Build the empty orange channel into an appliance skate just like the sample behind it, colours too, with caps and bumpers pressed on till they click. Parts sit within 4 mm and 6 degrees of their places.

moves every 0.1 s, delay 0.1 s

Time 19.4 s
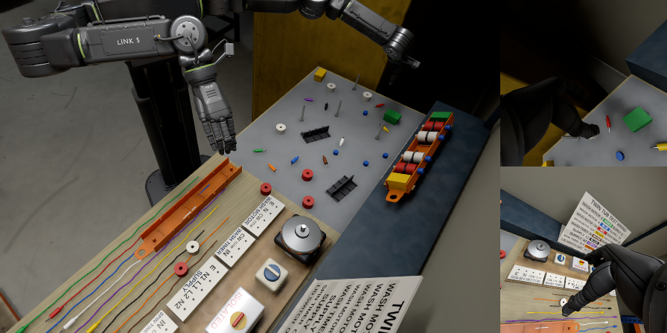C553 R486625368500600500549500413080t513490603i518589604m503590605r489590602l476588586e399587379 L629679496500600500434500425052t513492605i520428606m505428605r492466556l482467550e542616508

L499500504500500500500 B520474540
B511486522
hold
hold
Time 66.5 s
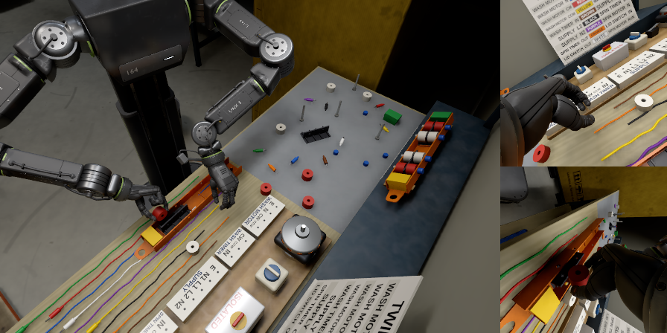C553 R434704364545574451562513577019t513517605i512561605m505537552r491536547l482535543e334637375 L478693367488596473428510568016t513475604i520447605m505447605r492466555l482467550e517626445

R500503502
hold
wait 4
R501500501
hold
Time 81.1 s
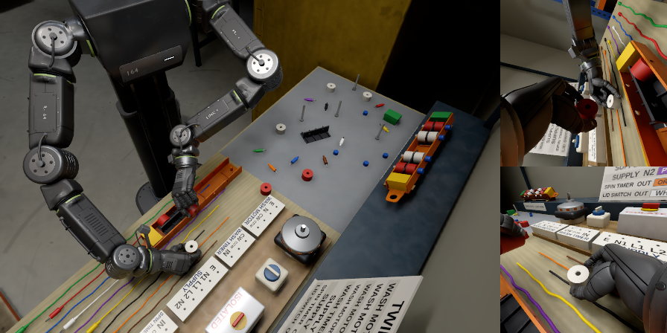C553 R458718343529571564591500459019t514516604i514558605m505538553r491536547l482535543e377655371 L455695362542576451543531585019t513483605i513439605m505462553r491464547l482465543e506635437

L455512492503516479500t500488497i502512498e464519484
L460517493503515481500t500486497i502514497e467526491
L471522496502511485500t501484496i502516496e474531499
L483524499501507491500t501482496i502517495e482531505
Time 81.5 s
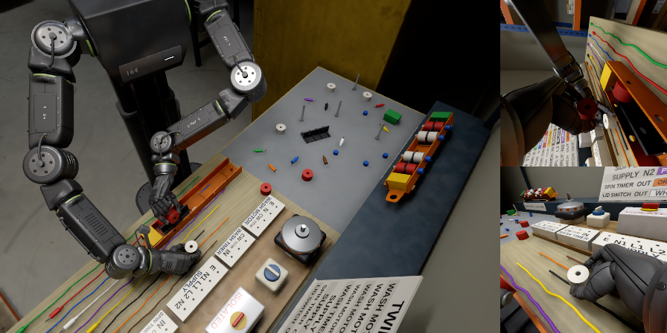C553 R458718343529571564591500459019t514516604i514558605m505538553r491536547l482535543e377655371 L442700359550568447561516578019t512482604i513440605m505462553r491464547l482465543e495642433

L493519501t502480495i502519494e490524506
Li502519495
Lt502483496i502516496
Lt501489498i501510498
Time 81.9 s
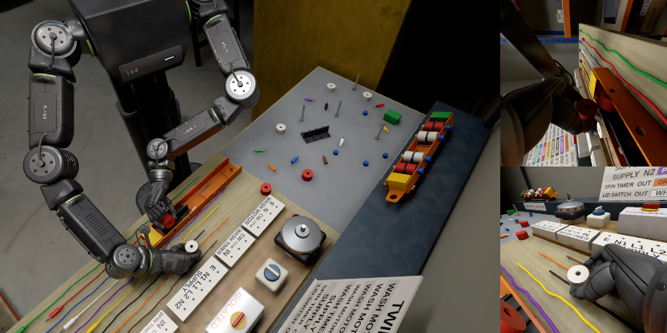C553 R458718343529571564591500459019t514516604i514558605m505538553r491536547l482535543e377655371 L440705358551566445563514576019t513482604i513440605m505462553r491464547l482465543e493648435

Lt501491499i501508499
hold
hold
Lt500491498i501509498
hold
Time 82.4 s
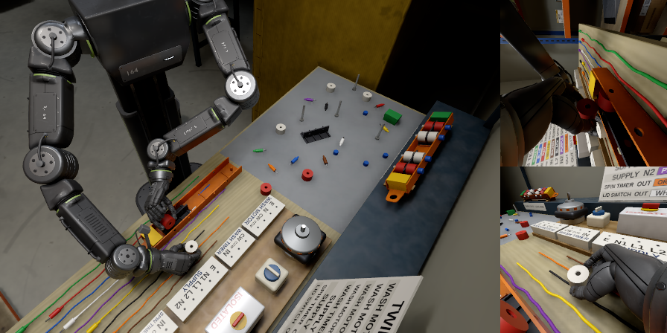C553 R458718343529571564591500459019t514516604i514558605m505538553r491536547l482535543e377655371 L440705358551566445563514576019t513482605i513439606m505462553r491464547l482465543e493648435

L501499502
hold
hold
hold
hold
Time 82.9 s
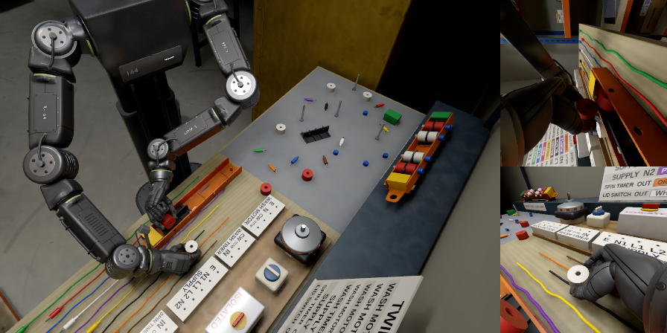C553 R458718343529571564591500459019t514516604i514558605m505538553r491536547l482535543e377655371 L440705358551566445563514576019t513483604i513439605m505462553r491464547l482465543e493648435

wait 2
L502500501501501501500
L503500500503501503500
L504502500
L502504500
L501504501
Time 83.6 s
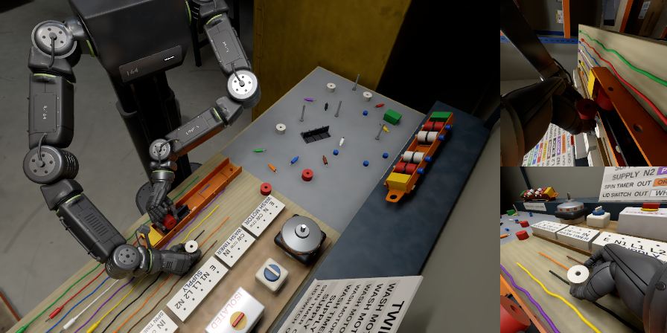C553 R458718343529571564591500459019t514516604i514558605m505538553r491536547l482535543e377655371 L441706358549569447564514576019t513483604i513439605m505462553r491464547l482465543e494648435

L500503502
L499501503501500502500
L498501503502500503500
L498501503503500504500
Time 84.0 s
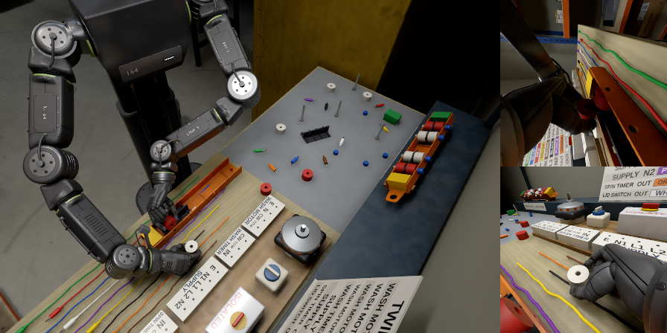C553 R458718343529571564591500459019t514516604i514558605m505538553r491536547l482535543e377655371 L441707358548570447563514576019t513483604i513439605m505462553r491464547l482465543e494648436

L499503502504500504500
L500505502502500503500
L501507501500500501500
L501509501
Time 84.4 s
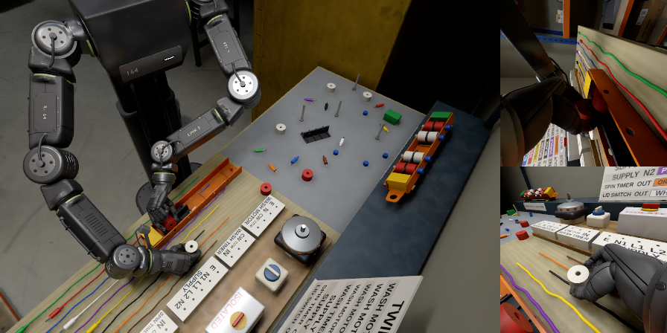C553 R458718343529571564591500459019t514516604i514558605m505538553r491536547l482535543e377655371 L441708359545573449563514576019t512483604i513439605m505462553r491464547l482465543e494649436

L502509501500500500500
L502508500505501506500
L503507500510502511500
L503506499513503516500e510489499
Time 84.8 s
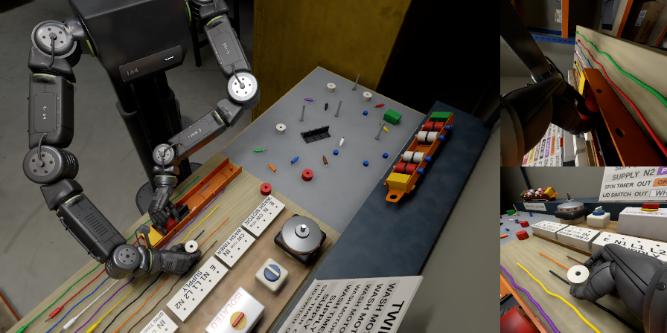C553 R458718343529571564591500459019t514516604i514558605m505538553r491536547l482535543e377655371 L441712358542577452563514577019t512483604i513439605m505462553r491464547l482465543e494650437

L503504500514503517500t502493499i501507499
Rt501519496 L502503500512503515500t501498500i500502500
L502501500508502511500t500501500i500499500
L501500500505501507500t500501500i500499500
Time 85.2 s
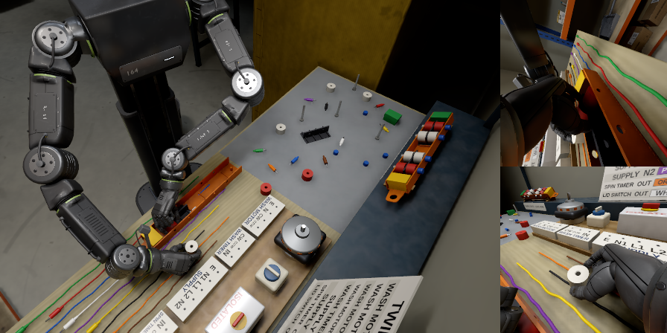C553 R458718343529571564591500459019t514516604i514558605m505538553r491536547l482535543e377655371 L441713358527588462563513576021t512483604i513438606m505462553r491464547l482465543e497646436

L501499501t500502500i500498500
Lt500503500i500498500
Lt500506500i500495500m500500501r500501501l500500501
Li500495500m500501505r500502503l501502502
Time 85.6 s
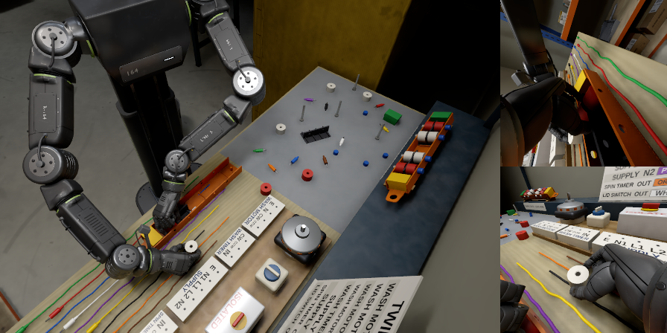C553 R458718343529571564591500459019t513516605i514558605m505538553r491536547l482535543e377655371 L441713358524590464563514576026t512487604i513435606m505462553r491464547l482465543e498645436

Li500496500m500502506r500501505l500502504
Lt501502500m500501506r500501504l500501503
Lm500500505
Lr500500502l501500501
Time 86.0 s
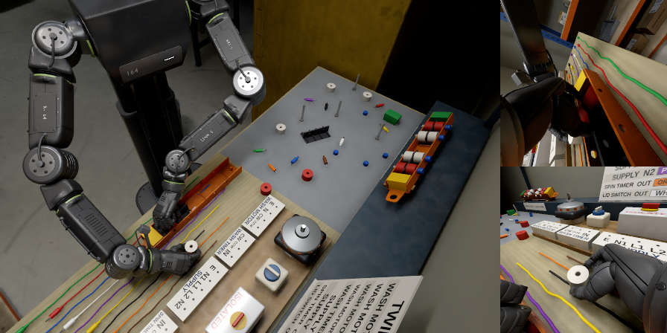C553 R458718343529571564591500459019t513516605i514558605m505538553r491536547l482535543e377655371 L441713358524590464563514576030t512490604i513432606m505464560r491466552l482467547e498645436

Li500499500l501500501
R500497502 L500498502t500502500i500497500r500500502l500500501
R500490502 L499489503l500500501
R500482502498499500500 L500479503i500496499r500500502l500500501
R500478504493495499500 L505472498499500499500l500500501
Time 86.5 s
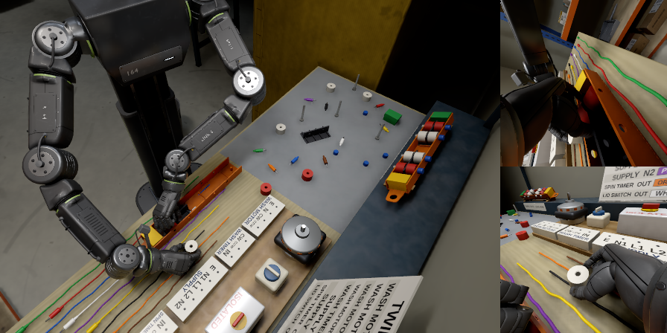C553 R458716343529571564591500459019t513516605i514558605m505538553r491536547l482535543e375654370 L441712358524590464563514576033t512492604i513430606m505463562r491466554l482467548e499644436

R499478506488491498500 L515471496499499498500i500500499l500500501
R498480509484488497500 L530473506499498496500i500501500e523476506
R497481511481487497500 L544477522499496495500l501500501e536478518
R497481513480486496500 L550483540499496495500e545483530
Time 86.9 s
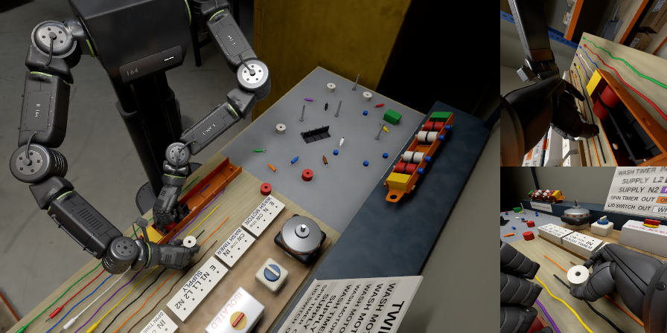C553 R457710344525578557595494468019t513516605i514558605m505538553r491536547l482535543e370650368 L447703358527589463562513577034t512492604i513429605m505463562r491466555l482467549e505637438

R496482516479485496500 L552489551499495494500e547489539
R495484517479485496500 L550493558499495494500e545492544
R494485518479485497500 L548495561499495494500
R494486518480485497500 L546497562500495494500
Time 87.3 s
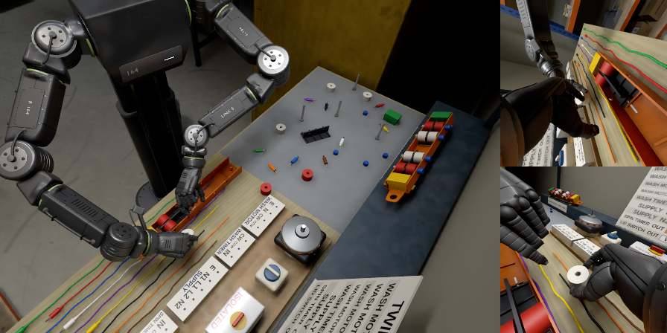C553 R456706348520589541598484486019t513516605i514558605m505538553r491536547l482535543e363647367 L463700373534587463559510580034t512492604i513429605m505463562r491466555l482467550e520634451

R494487519480485497500e485487497 L545499564500495494500
R494488519480485497500 L544500565500495494500
R493488520479485496500 L543501566499496494500e528496563
R493489520479485496500 L543502566499496494500e524494566
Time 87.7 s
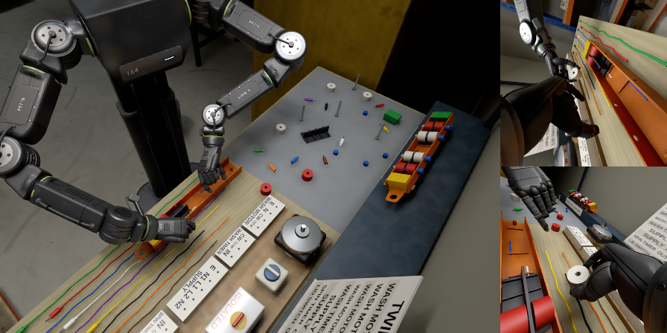C553 R454702352518596523598480505019t513516605i514558605m505538553r491536547l482535543e358643367 L477699393541584465556508583034t512492604i513429605m505463562r491466555l482467550e531634469

R492490520479485496500 L542503567499495494500e520492569
R492491520480485497500 L541503567499495494500
R492492521480485497500 L540504567499495494500
R492492521479485497500 L538505567499495494500
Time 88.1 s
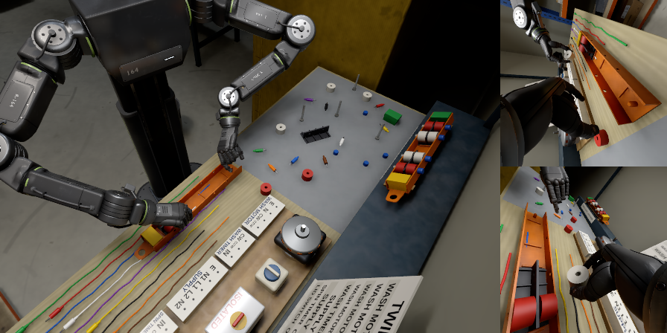C553 R451699358520598504595480526019t513516605i514558605m505538553r491536547l482535543e352639367 L491700413548581465552506585034t512492604i513429605m505463562r491466555l482467550e536631492

R491493521479485497500 L537506568500495494500
R491494521479485497500 L537506568500495494500
R491495521480485497500 L536507568499495494500
R491496521480484497500 L535508569499495494500
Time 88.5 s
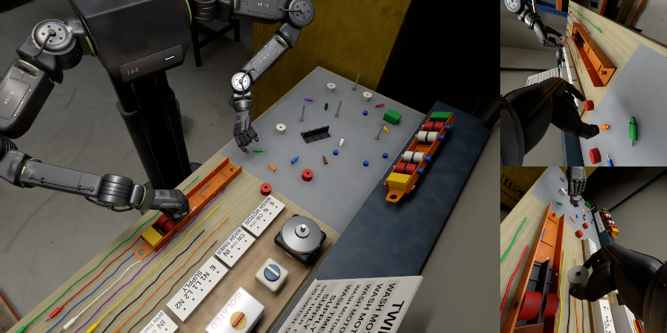C553 R449697363524596485588485545019t513516605i514558605m505538553r491536547l482535543e348637368 L503701434555577467548503588034t512492604i513429605m505463562r491466555l482467550e534628519

R491497521480485496500 L533509569499495493500
R491499521479485496500 L530511569500496493500
R490501521479485497500 L527513566500496494500
R491503520479485497500 L522515553500497495500
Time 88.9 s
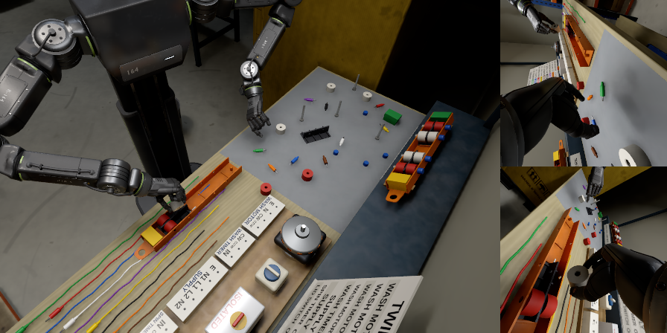C553 R447696369531590468579494561019t513516605i514558605m505538553r491536547l482535543e344637369 L514704455561573469544501590034t512492604i513429605m505463562r491466555l482467550e525621539

R491506519480485497500 L517515537
R492510516480485497500 L510511520500499498500
R494513513481486497500
R495518509486489497500
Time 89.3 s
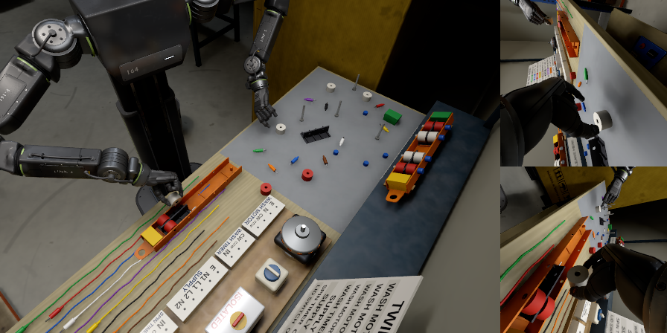C553 R444698374540580455568507573019t513516605i514558605m505538553r491536547l482535543e342638371 L519709467564570470542500591034t512492604i513429605m505463562r491466555l482467550e523618543

R497520505491493498500
R498516503
hold
R499504501499500500500
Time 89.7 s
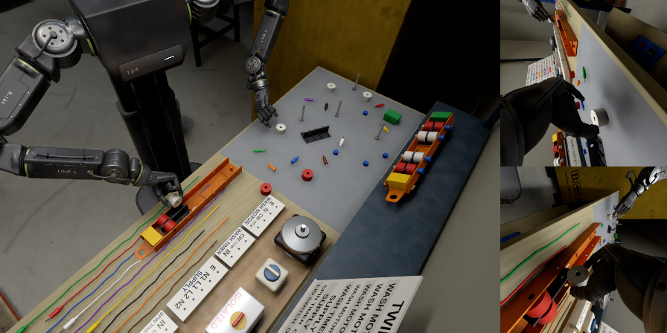C553 R444704376545574450562513577019t513516605i514558605m505538553r491536547l482535543e342641372 L520709467565570470542500591034t512492604i513429605m505463562r491466555l482467550e523618543

hold
hold
hold
hold
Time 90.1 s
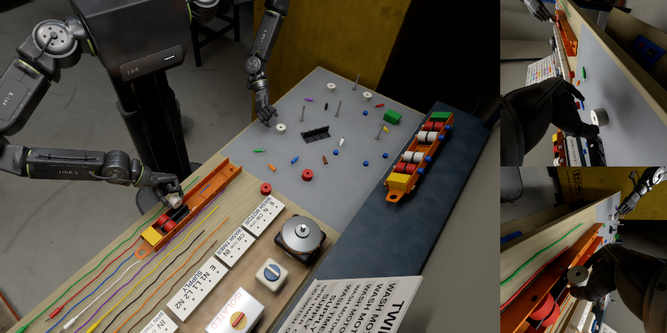C553 R444704376545574450562514577019t513516605i514558605m505538553r491536547l482535543e342641372 L520709467565570470542500591034t512492604i513429605m505463562r491466555l482467550e523618543

hold
hold
L498500500
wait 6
R499502500499500499500 L504504499
R500504499498501498500 L509508497500499500500
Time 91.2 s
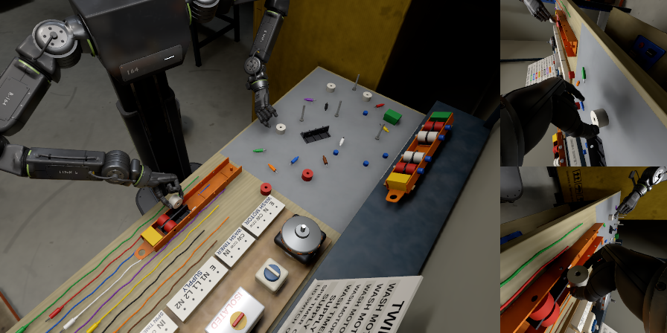C553 R444704376545574450562514577019t513516605i514558605m505538553r491536547l482535543e342641372 L519709467565570470542500591034t512492604i513429605m505463562r491466555l482467550e523619542

R500505499 L513512495
L514514495
R501502499498500498500 L513514494
R502502499498500497500 L513514495t500497500i500504500
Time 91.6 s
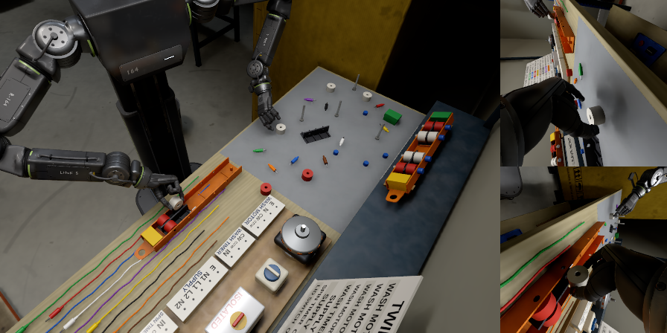C553 R444706375546572448563514576019t513516605i514558605m505538553r491536547l482535543e342643373 L523713465565570471541500591034t512492604i513429605m505463562r491466555l482467550e525621539

R501503499497500496500 L511512495t500495500i500506500
R500504500497500496500 L509510496
R499505501 Lt500496500i500505500
R498507501499500499500 Lt500496500i500505500
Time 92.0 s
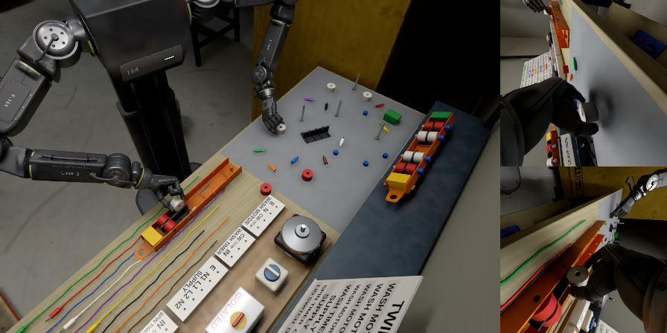C553 R445707375549569446564514576019t513516605i514558605m505538553r491536547l482535543e341645374 L527717464565570471541500591027t512488604i513435605m505463562r491466555l482467550e527623536

R498509501 Lt500496500
R498510501501500501500 Lt500496500i500504500
R499509501505501506500 Lt500496500i500504500
R500507500510502512500 Li500503500
